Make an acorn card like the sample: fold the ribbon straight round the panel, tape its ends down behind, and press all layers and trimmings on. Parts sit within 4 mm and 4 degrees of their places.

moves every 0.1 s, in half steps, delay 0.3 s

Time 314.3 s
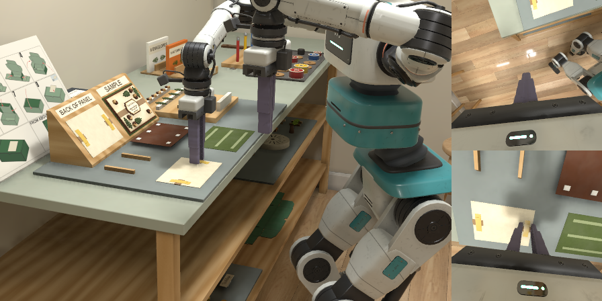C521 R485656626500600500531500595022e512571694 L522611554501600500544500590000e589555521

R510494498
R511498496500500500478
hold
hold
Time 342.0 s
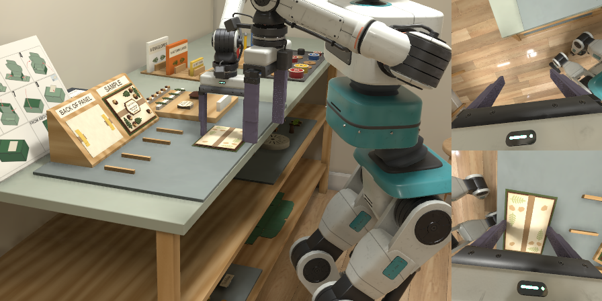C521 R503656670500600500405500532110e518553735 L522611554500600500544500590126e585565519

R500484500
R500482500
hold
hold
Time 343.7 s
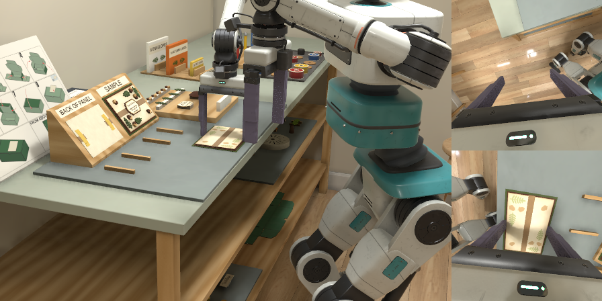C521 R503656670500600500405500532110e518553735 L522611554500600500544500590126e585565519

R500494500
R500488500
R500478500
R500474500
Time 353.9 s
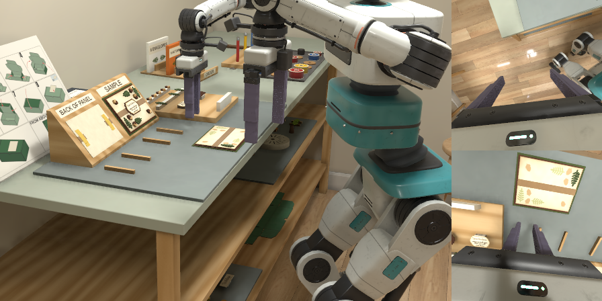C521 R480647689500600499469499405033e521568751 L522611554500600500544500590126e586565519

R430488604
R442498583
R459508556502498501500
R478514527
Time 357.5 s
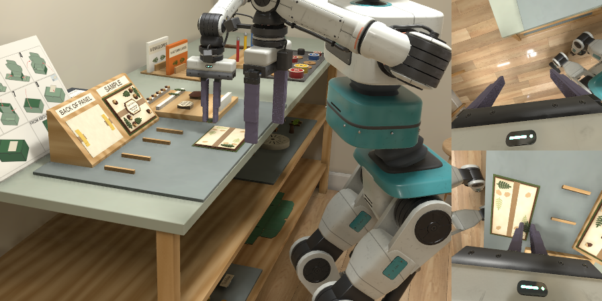C521 R494648679499600501404499528018e521562747 L523611554500600500544500590126e585565519

R500500500
R500500500
hold
R500506500
R501516498
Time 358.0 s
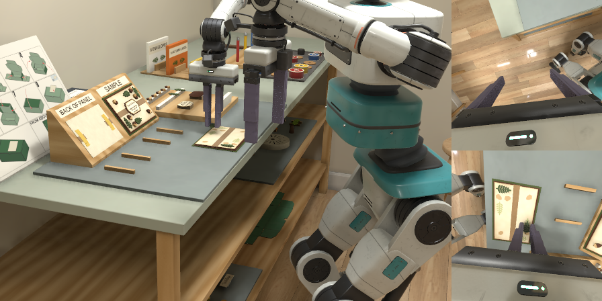C521 R495651678500600500405500532018e520563746 L522611554500600500544500590126e585565519

R501520498
R500518500
R500512500
R500508500
R500506500
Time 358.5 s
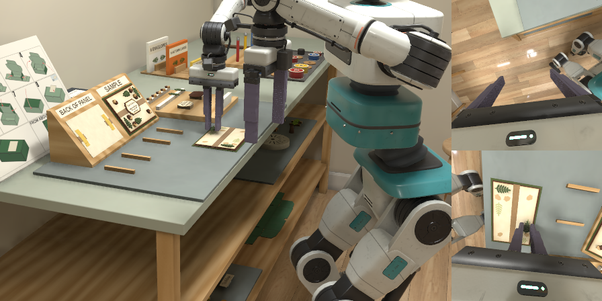C521 R495654678500600500405500531018e519565746 L522611554500600500544500590126e585565519

hold
hold
R500500500500500500510
R500500500500500500505
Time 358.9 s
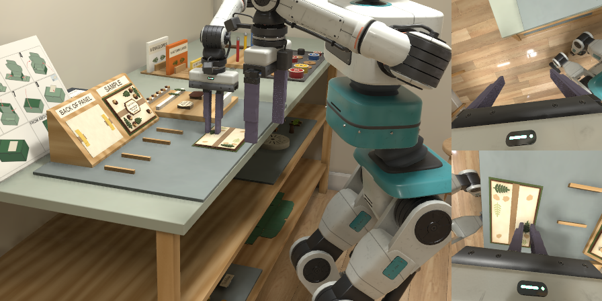C521 R495656678500600500405500531018e519566746 L522611554500600500544500590126e585565519

hold
hold
hold
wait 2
R500494500
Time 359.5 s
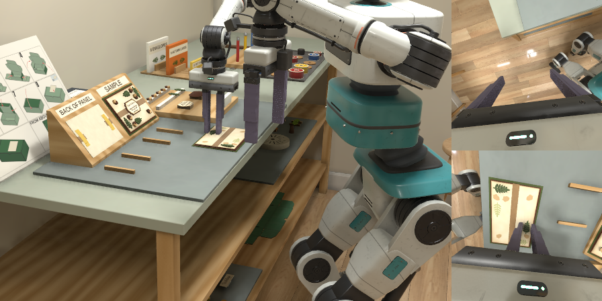C521 R495656678500600500405500531023e519566746 L522611554500600500544500590126e585565519

R500490500
R498490499
R499496497500500500477
hold
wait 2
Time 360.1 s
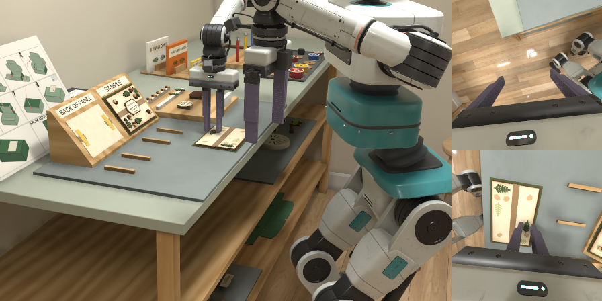C521 R495654678500600500405500531023e519565746 L522611554500600500544500590126e585565519

hold
R500508500
R500514500
R500512500
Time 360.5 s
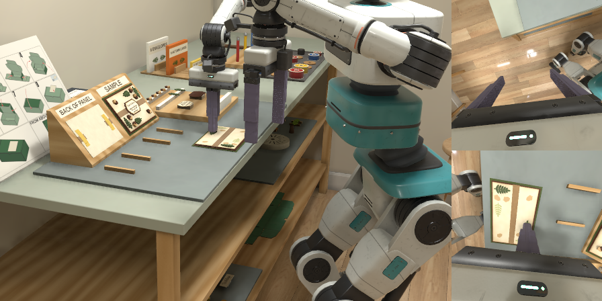C521 R495654678500600500405500532000e519565746 L522611554500600500544500590126e585565519

hold
hold
R499496502
R496484509501504498533
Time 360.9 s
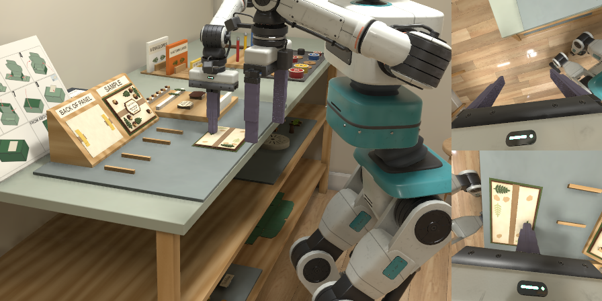C521 R495655678500600500405500532000e519566745 L523611554500600500544500590126e585565519

R483476540500524500500
R467474577500548500500e534490554
R452478608500564500500e544494566
R445482622500572500500e546500565
R445484627500576500500
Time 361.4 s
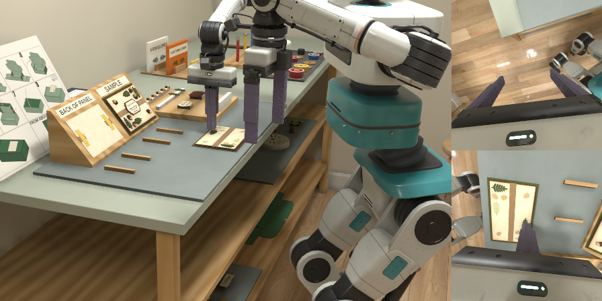C521 R493652681500600500408500539000e521565748 L522611553500600500544500590126e585565519

R445482627502578501500
R444482628502578501500
R442484628502576501500
R443484626502576501500e514502513
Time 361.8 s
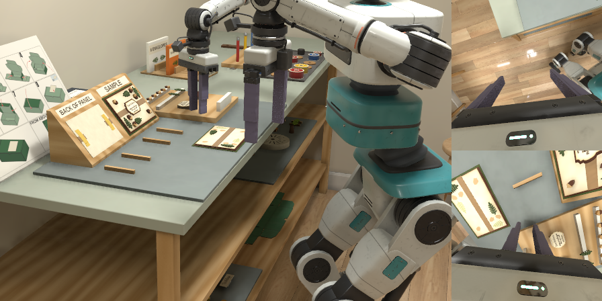C521 R482648707500600499440501580033e530565762 L522611554500600500544500590126e586565519

R445484622503574499500e504498502
R454492600502560501500e495500496
R467506573502542501500
R482514538502522501500
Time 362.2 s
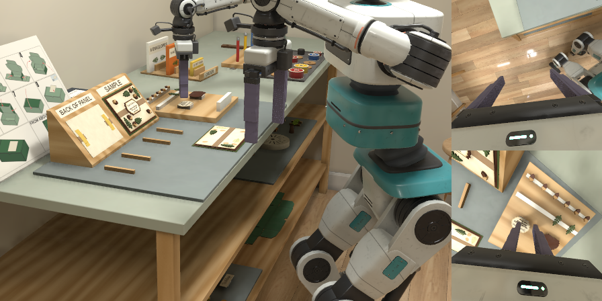C521 R469644735500600499495501600033e536567768 L522611554500600500544500590126e586565519

R493516510
R498510499502500501500
hold
hold
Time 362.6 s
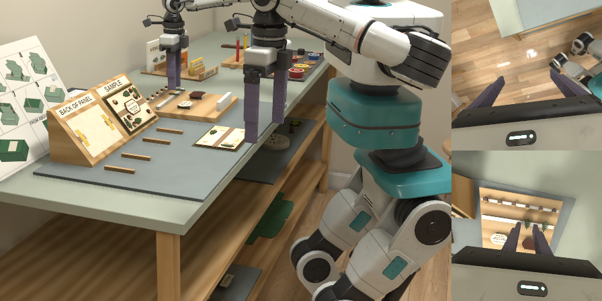C521 R462644752500600499529501596033e535568767 L522611554500600500544500590126e585565519

hold
hold
R500514500
R502528501
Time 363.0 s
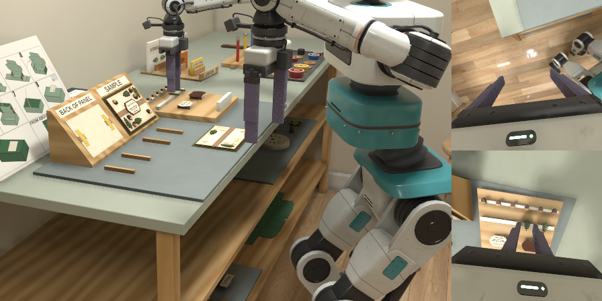C521 R462646752500600500529500596033e534568767 L522611554500600500544500590126e585565519

R501524503
R499512502500500500478
hold
hold
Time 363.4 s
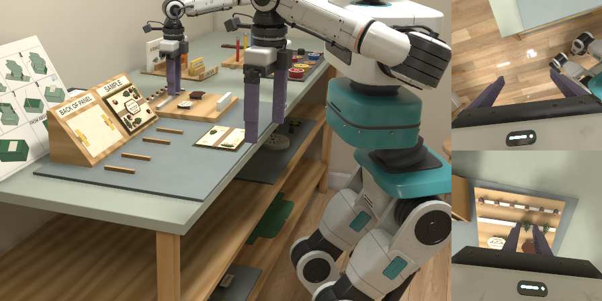C521 R462649752500600500529500596033e534569767 L522611554500600500544500590126e585565519

R500504500
hold
hold
hold
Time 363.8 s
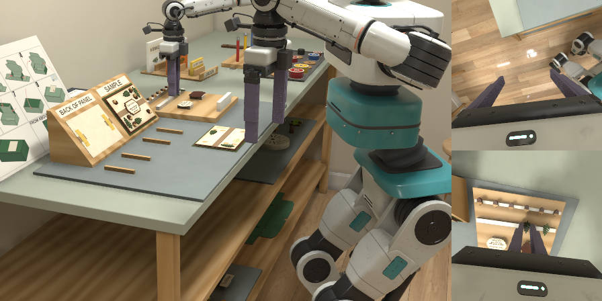C521 R462650752500600500529500596018e534569767 L523611554500600500544500590126e585565519

hold
R501482498
R504464491500496500500
R524460456500478500500
R547470416500458500500
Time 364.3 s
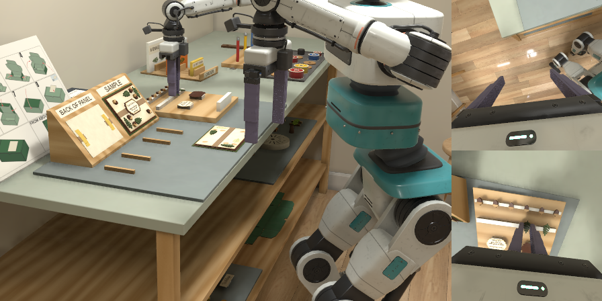C521 R462650752500600500529500596018e534570767 L523611554500600500544500590126e585565519

R561484392500446500500
R565496385499442497500e503488499
R567500381499440497500e489482486
R568502379498440499500
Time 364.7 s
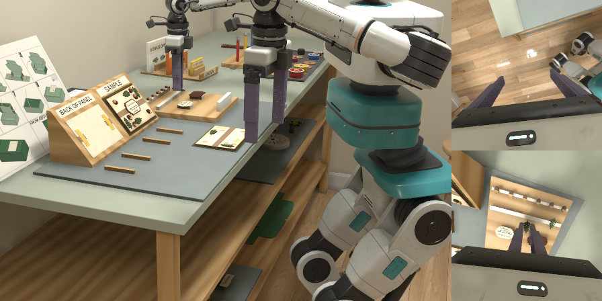C521 R467643742499600500513500599018e537567769 L522611554500600500544500590126e585565519

R568502379498440499500
R565504380499440497500
R565504380499440497500e460482449
R568502379498440499500e458478440
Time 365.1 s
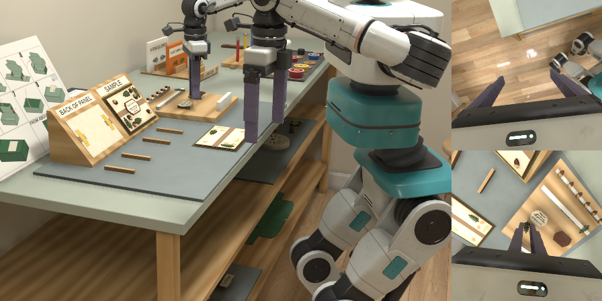C521 R481642717499600501469499595018e536564767 L522611554500600500544500590126e585565519

R568500379498442499500e455482432
R565504380498442499500e454488422
R562514386498444499500e455494414
R556522398498450499500e461502416
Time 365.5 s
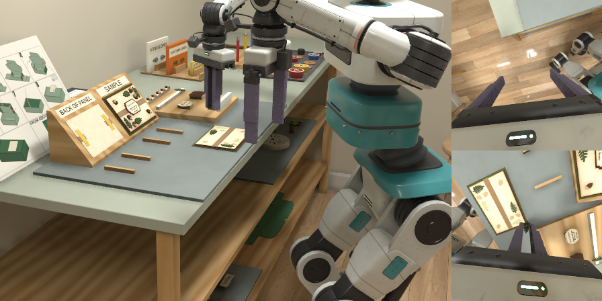C521 R496643690499600501430499571018e527560757 L522611554500600500544500590126e585565519

R535534437498468499500e473512445
R511542477e486518478
R501530498
hold
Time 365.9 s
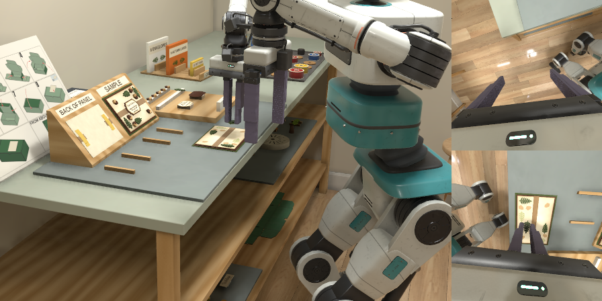C521 R510645666499600501407499536018e518558738 L522611554500600500544500590126e585565519

R499500502500500500500
hold
hold
R497510501
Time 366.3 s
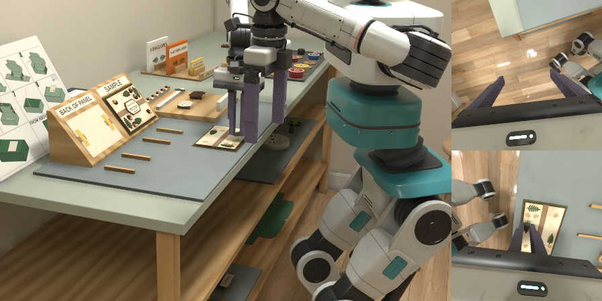C521 R512651663500600500405500531018e516561735 L522611554500600500544500590126e585565519

R497518501
R498520499
R500514500
R500510500
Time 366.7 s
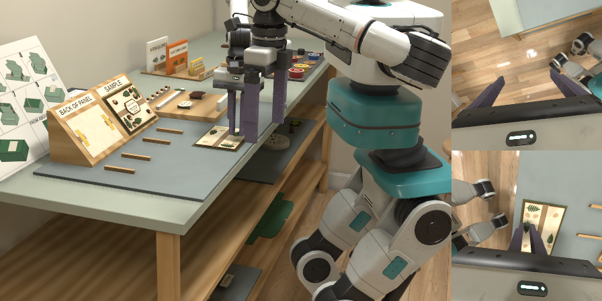C521 R511652663500600500405500531018e516561735 L523611554500600500544500590126e585565519

R500508500
hold
hold
R500500500500500500510
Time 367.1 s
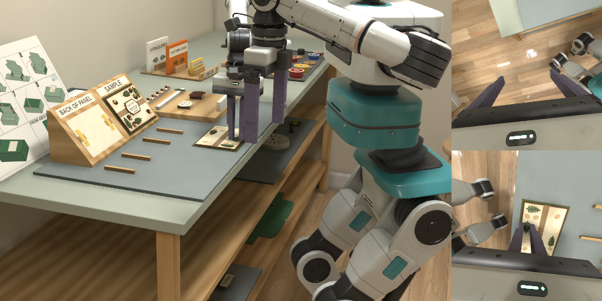C521 R511655663500600500405500531018e515563734 L522611554500600500544500590126e585565519

R500500500500500500505
hold
hold
hold
hold
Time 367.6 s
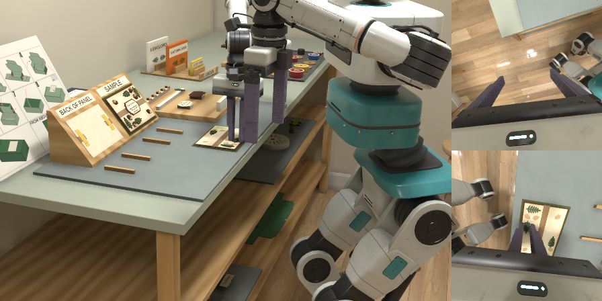C521 R511656663500600500405500531018e515563734 L522611554500600500544500590126e585565519

hold
R500494500
R500490500
R499490502
R499496502500500500477
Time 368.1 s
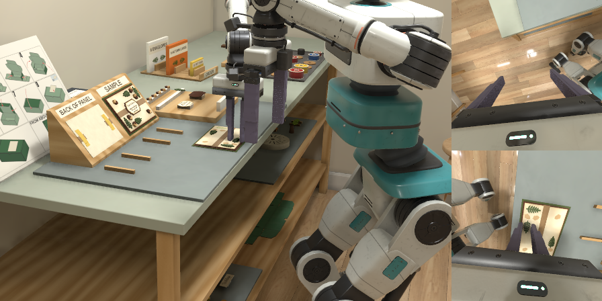C521 R511656663500600500405500531023e515563734 L522611554500600500544500590126e585565519

R500498500
hold
hold
hold
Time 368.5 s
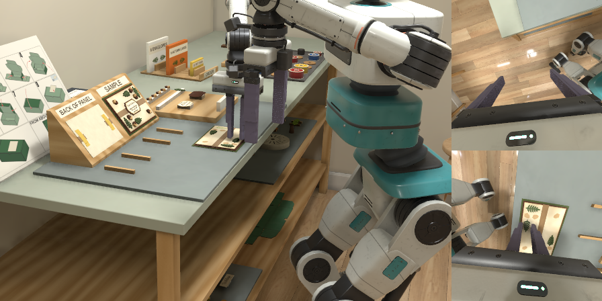C521 R511654663500600500405500531023e515562734 L522611554500600500544500590126e585565519

hold
R500502500
R500510500
R500516500
